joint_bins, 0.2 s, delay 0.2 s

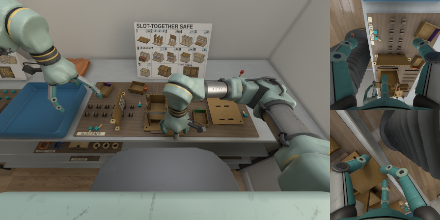R joints 71 20 -81 125 -140 125 122, 318 -41 69, -14 -1 -99, -47 88 6, 50, tips 0 -48 147, -4 -2 141, -40 23 146. L joints 98 62 -87 115 -123 121 42, 426 324 198, 0 0 -100, 87 50 0, 134, tips 0 75 147, 65 -37 146, -65 -37 146. Torso joints 380. Base. Head 0 54. Camera 98 2 564, 58 0 -82, 0 -100 0

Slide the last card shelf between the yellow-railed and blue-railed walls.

130 128 125 126 123 125 127 62 128 128 128 128 128 128 128 128 128 128 128 128 128 128 128 128 241 128 128 128 128 128 128 128 128 128 128 128 128 128 128 128
